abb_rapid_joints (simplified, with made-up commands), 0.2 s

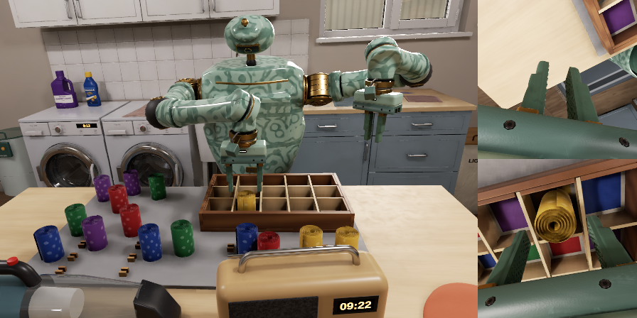R joints 100 7 -81 73 -135 122 23, 542 -2 117, 0 0 -100, 1 -100 0, 64. L joints 131 67 -101 111 153 -128 46, 433 342 212, 0 -1 -100, -69 -72 0, 20. Torso joints 276. Base. Camera 1314 63 504, -92 -9 -37, -8 100 -4
T_ROB_R: MoveAbsJ [99.9,6.8,-80.8,72.6,-135.4,122.4,22.9], v10, fine, tool0;
T_ROB_R: g_MoveTo 63.7;
T_ROB_L: MoveAbsJ [130.7,67.2,-100.5,110.7,153.2,-127.8,46.4], v10, fine, tool0;
T_ROB_L: g_MoveTo 20.2;
Set_torso [275.6];
Set_base [0.0,0.0,0.0];

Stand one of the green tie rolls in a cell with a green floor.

T_ROB_R: MoveAbsJ [102.9,12.7,-80.2,79.8,-133.4,125.6,22.9], v300, fine, tool0;
T_ROB_L: MoveAbsJ [130.7,67.1,-100.5,110.7,153.2,-127.8,46.4], v10, fine, tool0;
Set_base [0.1,0.1,0.0];
